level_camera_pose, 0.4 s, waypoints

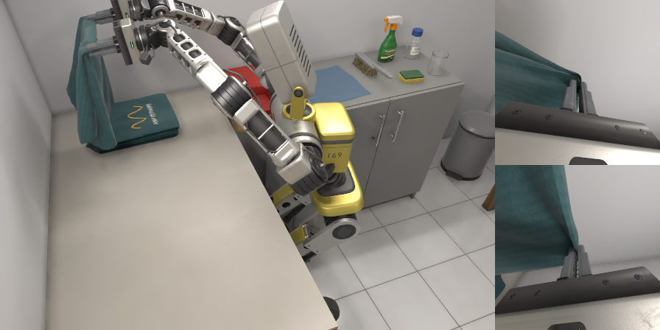R -485 489 1196, -95 9 -29, -9 -100 -3, 4. L -425 488 992, -95 9 -29, -8 -100 -2, 7. Base. Camera 1748, -1 68 73, 100 1 0
R379622549405509471491400497004 L394622498405509471492400498007 B500500500

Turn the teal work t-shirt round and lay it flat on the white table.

R379622549405509471491400497002 L394622498405508471492400498008 B500500448
